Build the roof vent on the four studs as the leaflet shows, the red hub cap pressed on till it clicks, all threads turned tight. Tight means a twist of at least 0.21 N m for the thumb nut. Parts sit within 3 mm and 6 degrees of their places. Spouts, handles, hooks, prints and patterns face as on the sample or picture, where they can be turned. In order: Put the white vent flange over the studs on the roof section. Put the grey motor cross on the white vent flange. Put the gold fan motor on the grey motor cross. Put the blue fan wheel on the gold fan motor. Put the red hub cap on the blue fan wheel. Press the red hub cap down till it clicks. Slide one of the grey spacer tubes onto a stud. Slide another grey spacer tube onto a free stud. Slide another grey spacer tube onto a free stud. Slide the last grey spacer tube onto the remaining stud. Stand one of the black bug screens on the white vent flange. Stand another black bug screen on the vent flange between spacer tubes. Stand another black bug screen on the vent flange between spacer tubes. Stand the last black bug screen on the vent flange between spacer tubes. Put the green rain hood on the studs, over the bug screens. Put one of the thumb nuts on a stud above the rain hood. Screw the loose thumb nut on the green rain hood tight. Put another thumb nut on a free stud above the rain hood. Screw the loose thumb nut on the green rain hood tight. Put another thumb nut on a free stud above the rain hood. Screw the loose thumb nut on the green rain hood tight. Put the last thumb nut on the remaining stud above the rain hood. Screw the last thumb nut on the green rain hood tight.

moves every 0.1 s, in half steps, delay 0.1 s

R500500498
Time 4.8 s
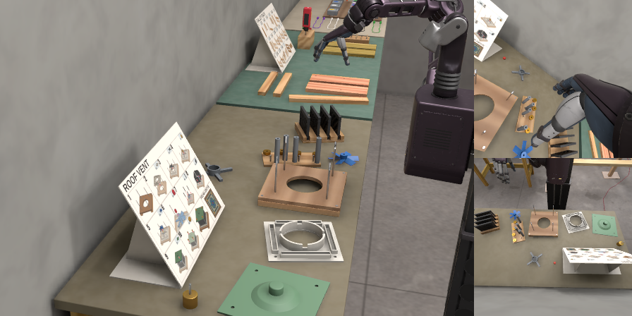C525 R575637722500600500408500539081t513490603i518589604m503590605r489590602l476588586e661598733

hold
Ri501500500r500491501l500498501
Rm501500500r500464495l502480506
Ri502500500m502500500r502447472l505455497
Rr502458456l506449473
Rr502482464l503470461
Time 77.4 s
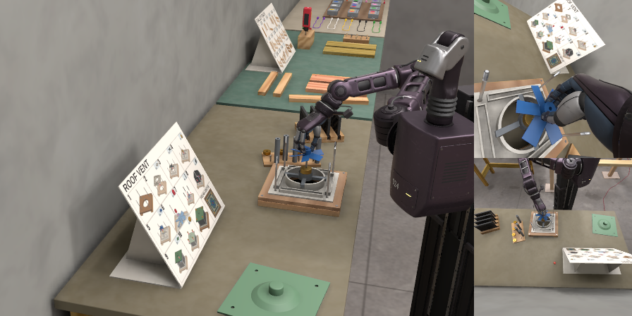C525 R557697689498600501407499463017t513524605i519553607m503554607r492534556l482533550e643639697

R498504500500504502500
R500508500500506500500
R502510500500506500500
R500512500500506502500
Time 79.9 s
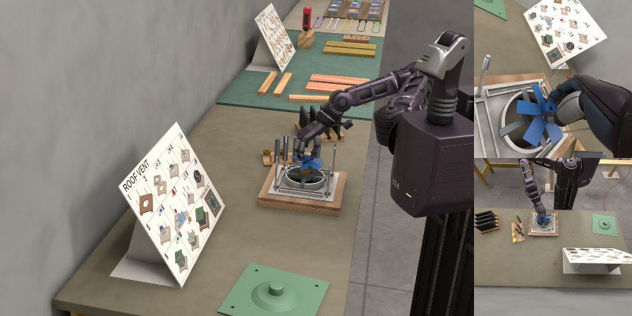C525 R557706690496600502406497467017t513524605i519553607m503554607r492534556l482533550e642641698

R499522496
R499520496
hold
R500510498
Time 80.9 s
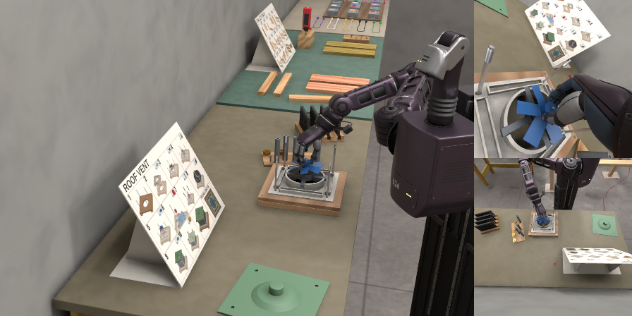C525 R557709690496600503406497467019t512523606i519553607m503555608r492534556l482533550e641641698

R499486496t500492499i500511499m500509499
R495472497t500492499i500512498m501509498
R477450496500502498500t500495499i501506499m502505498
R455440495500504498500i501501500m502501499
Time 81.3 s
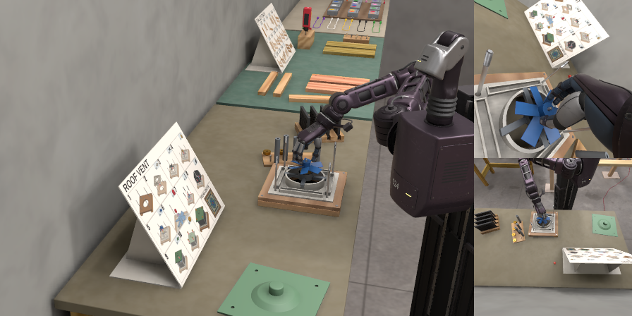C525 R557706690496600503406497467035t512516605i519563606m503563607r492534556l482533550e642640698

R420456494500504498500t500501500i501498500m501499500
R396484494500506498500m501499500
R380510495498506498500
R380524495498508500500e380524535
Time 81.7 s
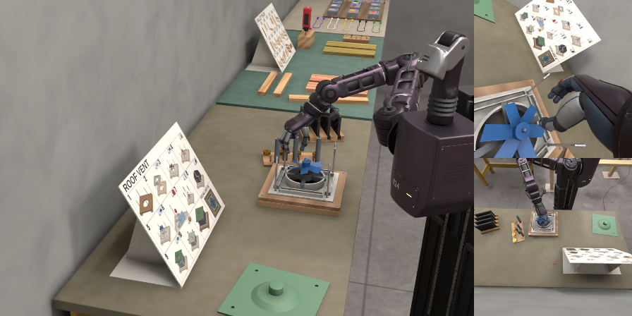C525 R544698689498600502405499470036t512515605i520564605m505564606r492534556l482533550e630636702

R384532494500508500500
R386536494500508500500
R386540494500506500500
R384542496500506500500
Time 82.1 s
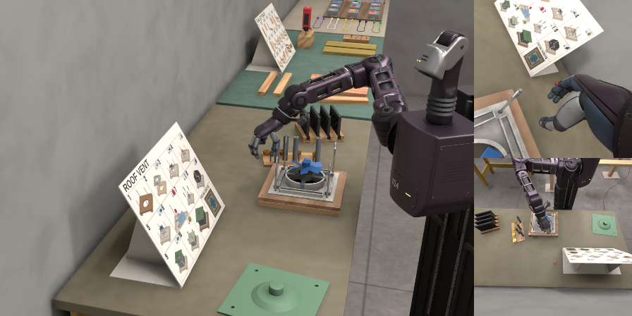C525 R521703689499600501403499475036t512516605i520563605m505564606r492534556l482533550e606641708

R384542496500506500500
R386540496502508500500
R388540496502508500500
R388540498500506500500
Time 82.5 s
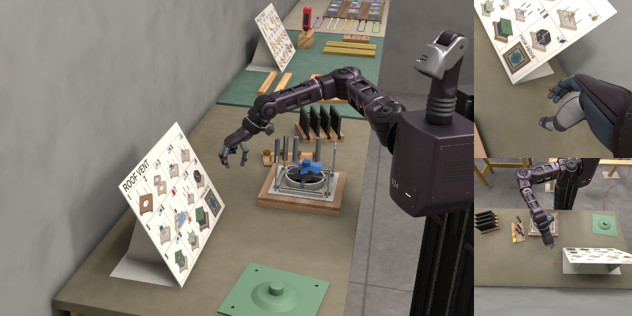C525 R498712688500600500402500479036t512516605i520563605m505564606r492534556l482533550e584651706

R388544498500506500500
R392550497502506500500
R417562497502506500500
R443570499
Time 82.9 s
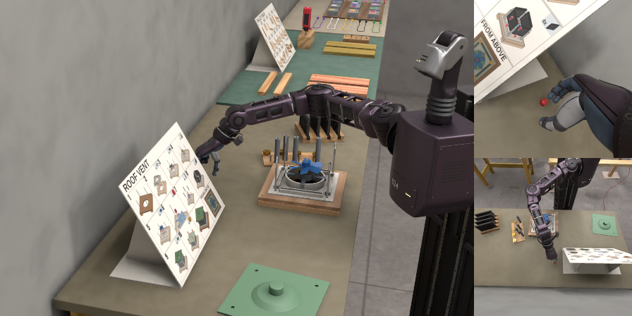C525 R476720687502600499401501483036t512516605i520563605m505564606r492534556l482533550e563663697

R474562500
R492544501
R500520502
R502506500
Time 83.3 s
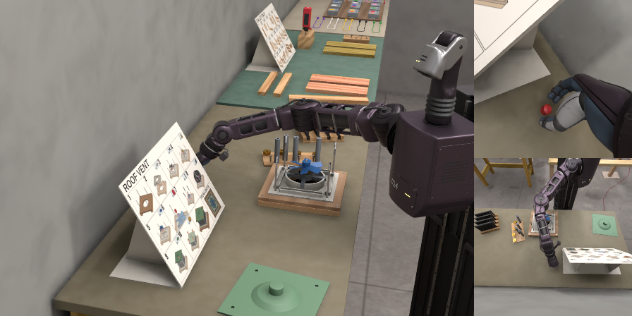C525 R468732687502600499401502484036t512516605i520563605m505564606r492534556l482533550e554670688

hold
hold
hold
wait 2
R506496499
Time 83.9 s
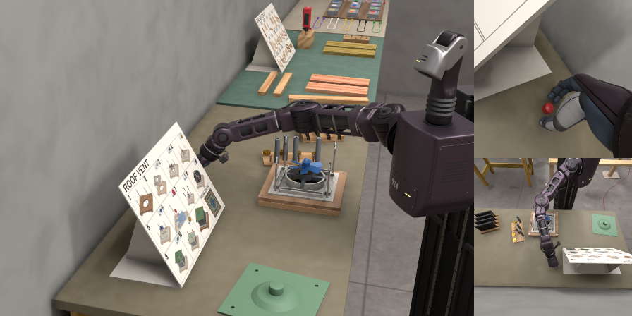C525 R468733687501600500401501484036t512516605i520563605m505564606r492534556l482533550e554671688

hold
hold
hold
hold
Rt502514500i498494501m498492501
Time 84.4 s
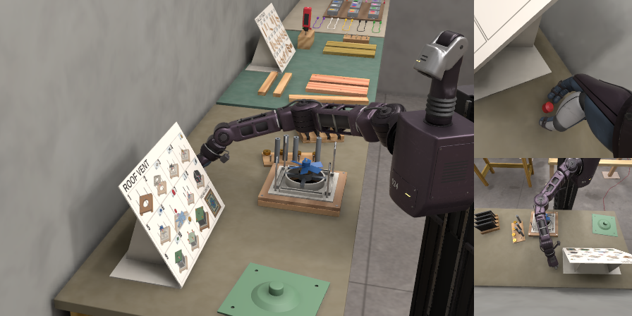C525 R469733688501600500401501484036t512516605i520563605m505564606r492534556l482533550e555670689

Rt502515500m497493501
Ri499494501m498492501
Ri499493500m500491499
Ri499492499m500491498
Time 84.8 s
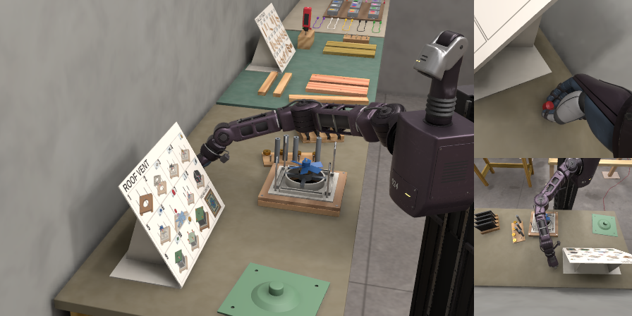C525 R469733687501600500401501484015t514529605i518557607m503555607r492534556l482533550e555670689

Rt499503499i499491499
Rt499505498i500491498m500492497
Rt499509497i500490498m501491497
Rt500512496i500490497m501491497
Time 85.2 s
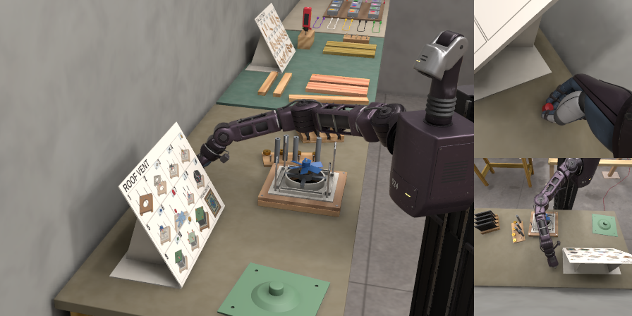C525 R469733687501600500401501484011t514526605i518552606m503548605r492534556l482533550e555670689

Rt500516495m502492497
Rt500519494
hold
Rt498507498m498501499
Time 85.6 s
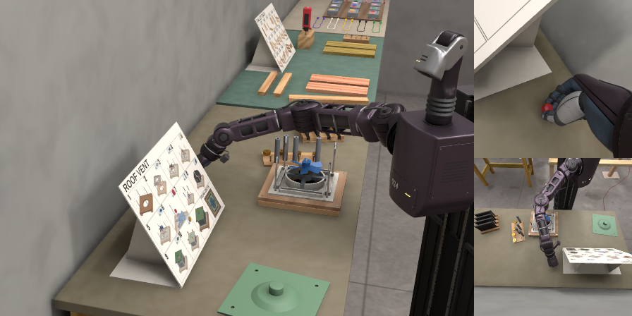C525 R469733687501600500401501484010t513526605i519550606m505548606r492534556l482533550e555670689

R502492500t498510497
R502482500t499514497m498500498
R512464498t501519495m498498497e511474517
R532446497t503522494m499495497
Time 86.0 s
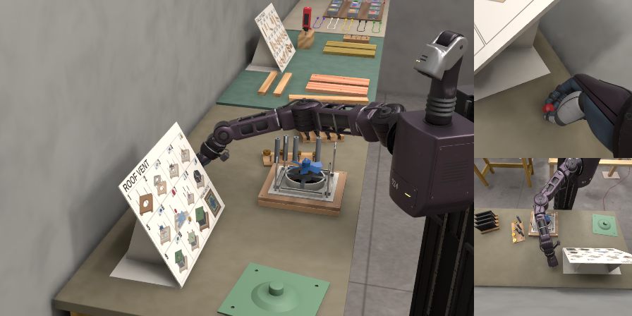C525 R469731688501600500401501485011t509527605i519550606m502550605r492534556l482533550e555670689

R561440500t505523492m501493498
R587444502
R604452502
R609456501498500498500t501499499m503496500
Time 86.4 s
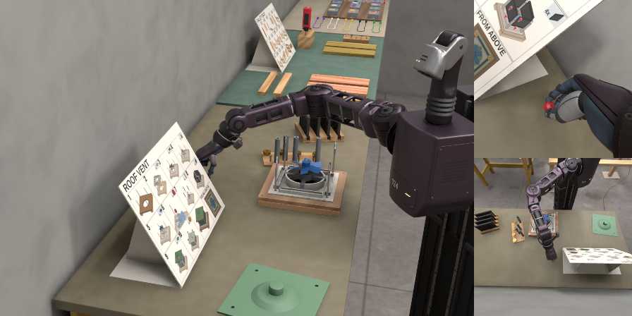C525 R481721688501600500401501485008t510532605i520554607m501551605r492534556l482533550e565661698

R609460501t501498499m503494500
R609460501t502500498m502492499
R609460501t503506497m501492497
R608460501t504513496m500494496e597456513
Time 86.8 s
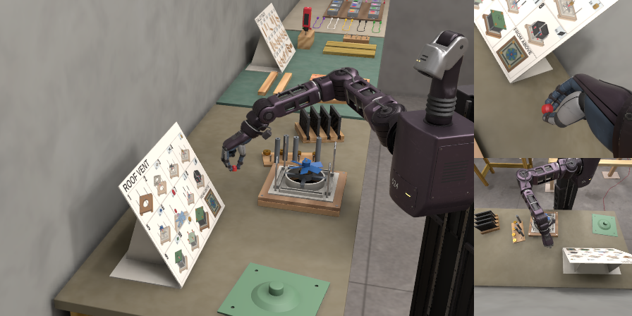C525 R503713689501600499401501485011t511524605i519548606m504546606r492534556l482533550e585650706

R608462501t505519495m500498497e598456505
R608462501497500496500e603456498
R608462501e606456489
R608460501
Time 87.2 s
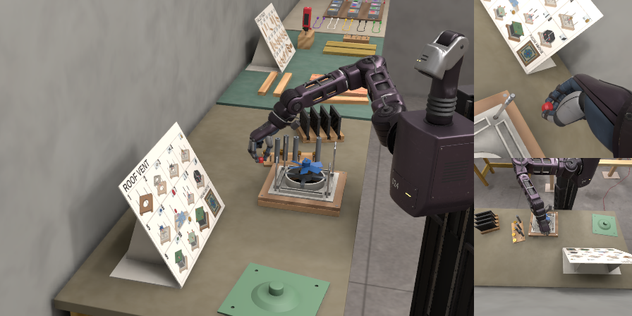C525 R524705689502600499401502485009t514528604i519552607m504547605r492534556l482533550e605641708

R608462501
R608462501
R603472500500498498500
R595486499
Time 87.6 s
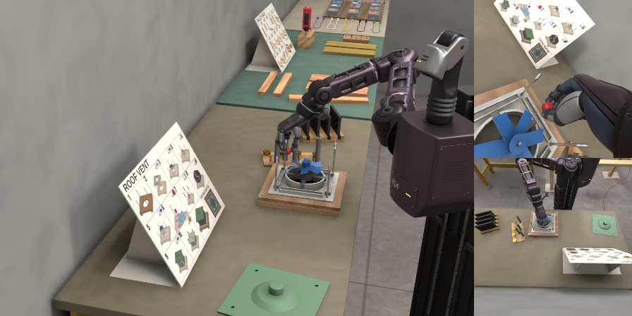C525 R545698690502600499401502485009t514528604i519552607m504548605r492534556l482533550e627633703

R571504499
R538518500
R512520500
hold
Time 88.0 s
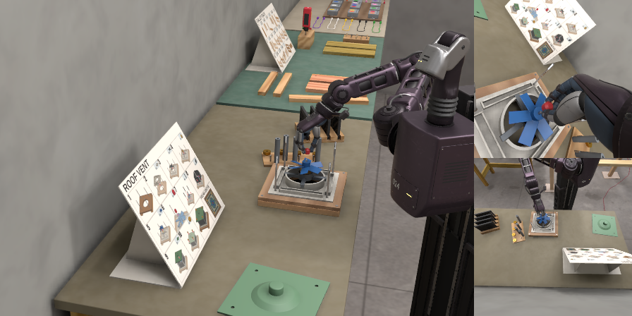C525 R557699690503600498401502484009t514528604i519552607m504548605r492534556l482533550e641633696

hold
hold
R499500496
hold
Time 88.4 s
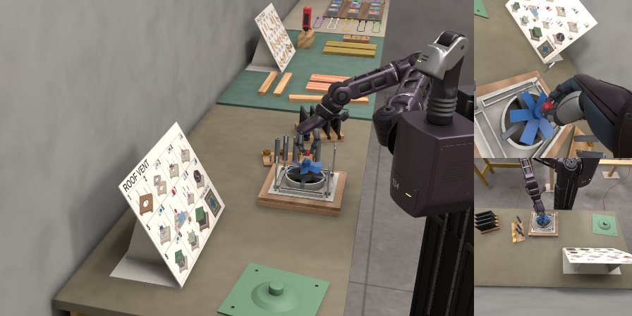C525 R557700690503600498401503484009t514528604i519552607m504548605r492534556l482533550e641633696

R498502498
R498506500
R498510500
R500512500500500498500
R500514498
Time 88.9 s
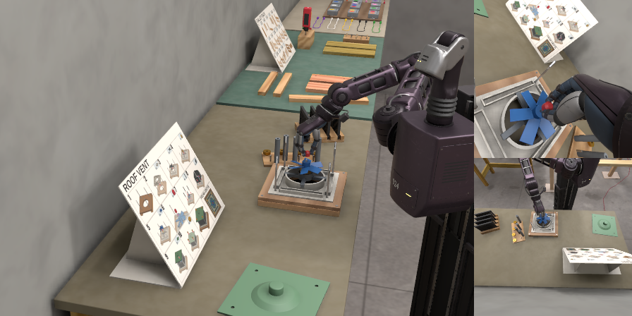C525 R557701691503600498401503484009t514528604i519552607m504548605r492534556l482533550e641633697

R500512498
R498512498e499512504
R498512498
R497512496
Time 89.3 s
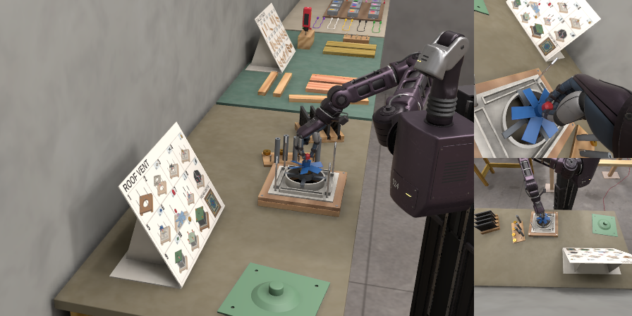C525 R558703691504600498401503484009t514528604i519552607m504548605r492534556l482533550e640634697

R499512496
R499508496
hold
Rm499500501
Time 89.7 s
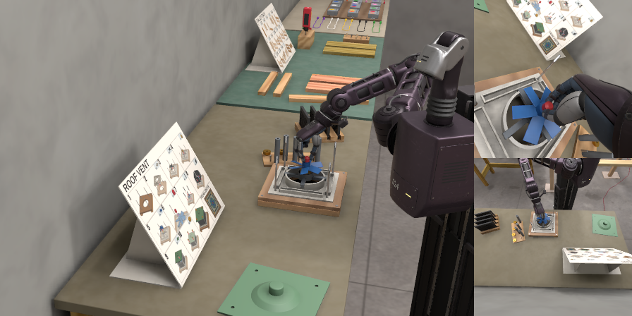C525 R557706691504600498401503484009t514528604i519552607m504548605r492534556l482533550e639635698

Rm498501501
hold
Rt501509497i499493498
Rt501502500i500498500m501499500
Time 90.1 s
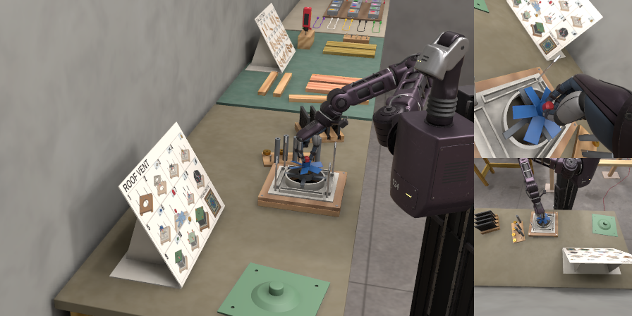C525 R557706691504600498401503484009t514529604i519553607m502549606r492534556l482533550e639635698

Rt501498500i500501500m501501500
Rt501496500i499503500m501503500
Rt500493500i500507499m500508500
Rt499491500i500508498m501511499
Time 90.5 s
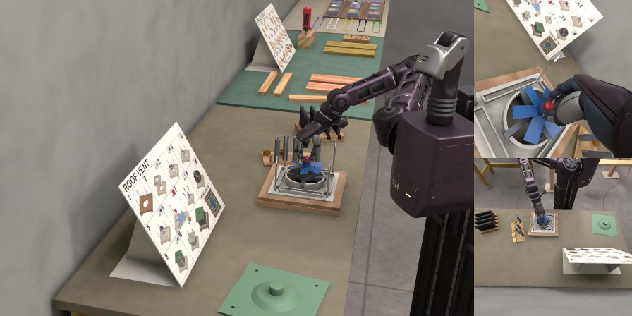C525 R557706691504600498401503484013t514527604i519555607m503550606r492534556l482533550e639635698

Rt499494500i501504499
Rt499498500i500500499m502504500
Ri500498500m501500500
Rm501499500
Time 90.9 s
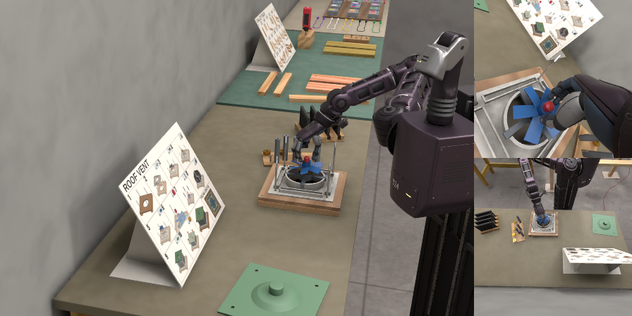C525 R557706691504600498401503484029t513519605i520560605m505560605r492534556l482533550e639635698

R498498498
R498486498
R495474497
R485462494503500504500
R472464492503500506500
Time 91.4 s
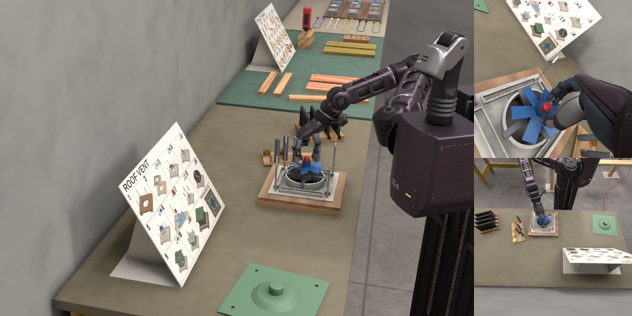C525 R557703691504600498401503484027t513520605i519559605m505559605r492534556l482533550e640635697

R468484493503500506500
R472502492503500504500
R483506495
hold
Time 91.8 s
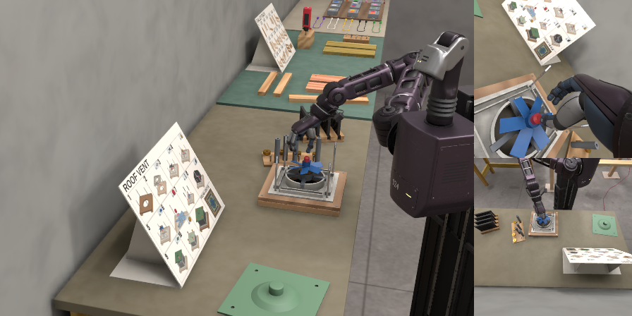C525 R552700690501600500401501484027t513520605i519559605m505559605r492534556l482533550e637633699

hold
hold
hold
R497502496
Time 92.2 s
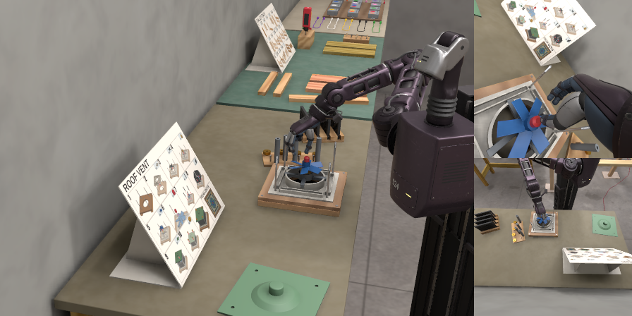C525 R551700690500600500401500484027t513520605i519559605m505559605r492534556l482533550e636633699

R495502497
R495502497
hold
hold
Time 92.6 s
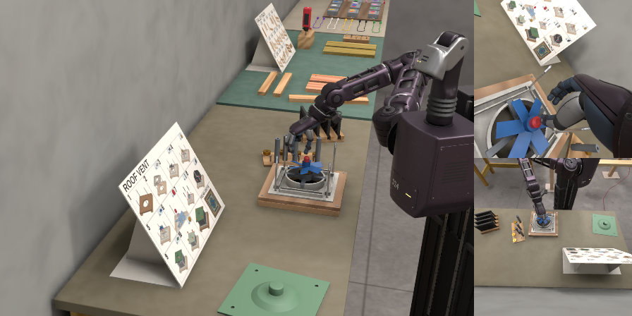C525 R551700690500600500401500484027t513520605i519559605m505559605r492534556l482533550e636633699

R501506496
R504510497
R502514498
R500514498
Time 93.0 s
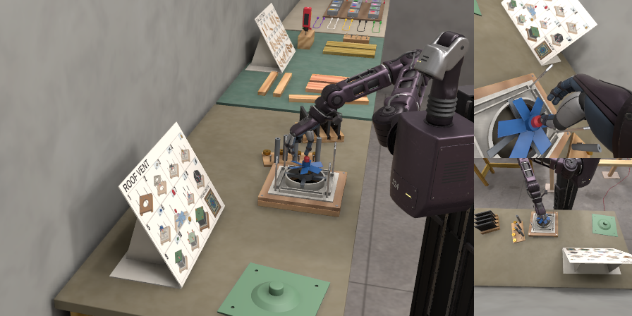C525 R552702690500600500401500484027t513520605i519559605m505559605r492534556l482533550e636633699

R500516498
R498520500
hold
hold
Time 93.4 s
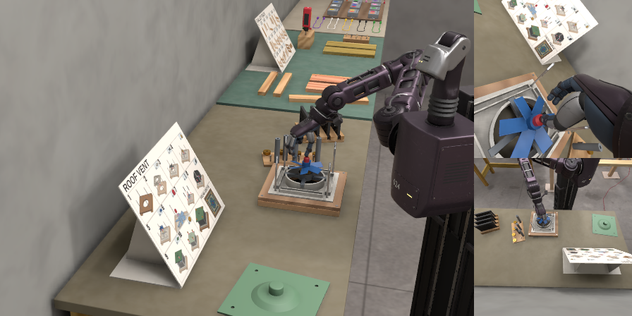C525 R552702690500600500401500484027t512520604i519559605m505559605r492534556l482533550e635634700

Rt501499501
hold
hold
R498504498t500498501i500501500m500501500
R497488496t500497501
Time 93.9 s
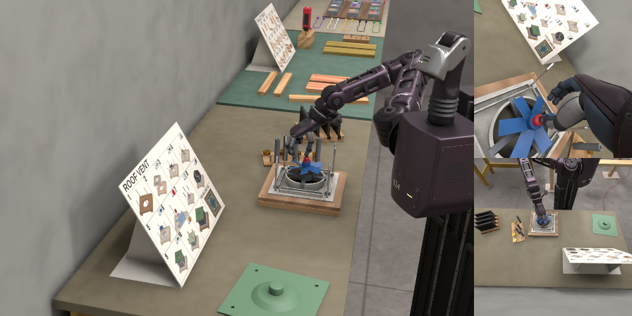C525 R552702690501600500401501484027t513520604i519559605m505559605r492534556l482533550e635634700

R490458489
R478432477t500499500
R454432453t500501500e465482510
R431454434
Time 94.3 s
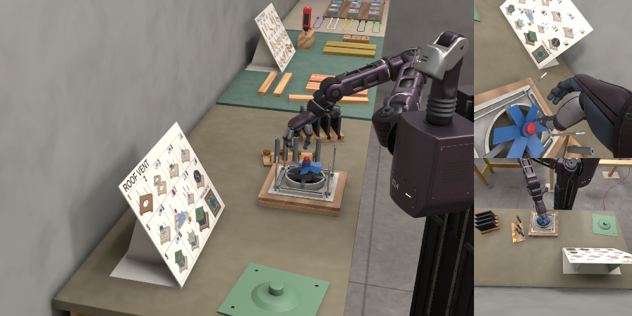C525 R549694688500600500401500484030t513517605i519560605m505560605r492534556l482533550e635631699

R420480428
R425494433498500502500
R445498448
R466498463
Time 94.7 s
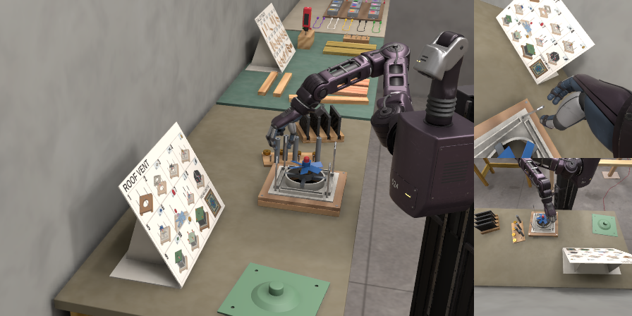C525 R534689675500600500401500484029t513519605i519560605m505560605r492534556l482533550e619630703

R485498480
hold
R500500498
hold
hold
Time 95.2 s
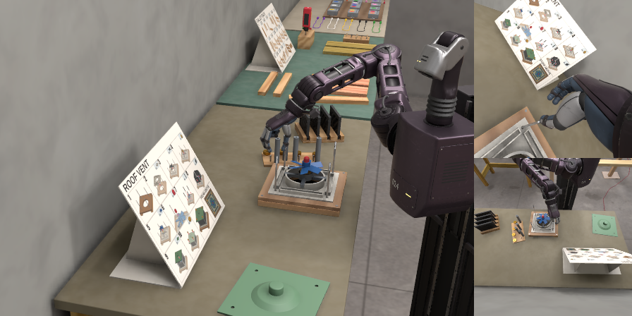C525 R531689672499600500401499484029t513519605i519560605m505560605r492534556l482533550e613631705

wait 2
B496496498
B490490494
B482482490
B475475486
